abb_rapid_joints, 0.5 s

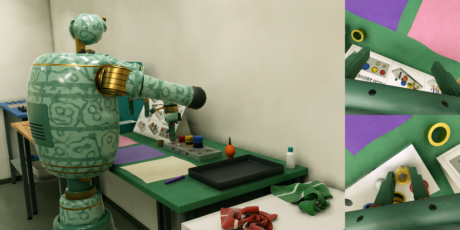R joints 78 29 -84 103 -143 109 -109, 450 -104 906, 0 0 -100, 56 83 0, 27. L joints 114 30 -110 111 125 -88 103, 431 108 1004, 1 -1 -100, 0 100 -1, 110. Torso joints 336. Base. Camera -801 -1448 1336, 67 72 -17, 72 -69 -5
T_ROB_R: MoveAbsJ [77.8,29.3,-84.5,102.6,-142.5,109.3,-108.9], vmax, fine, tool0;
T_ROB_R: g_MoveTo 26.9;
T_ROB_L: MoveAbsJ [113.6,30.0,-110.4,111.0,124.8,-87.6,102.7], vmax, fine, tool0;
T_ROB_L: g_MoveTo 110.0;
Set_torso [335.9];
Set_base [0.0,0.0,0.0];

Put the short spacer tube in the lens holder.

T_ROB_R: MoveAbsJ [76.1,29.2,-83.8,102.1,-144.0,109.3,-109.4], vmax, fine, tool0;
T_ROB_R: g_MoveTo 17.1;
T_ROB_L: MoveAbsJ [113.5,30.0,-110.4,110.9,124.8,-87.6,102.7], vmax, fine, tool0;
Set_base [0.2,0.1,0.0];
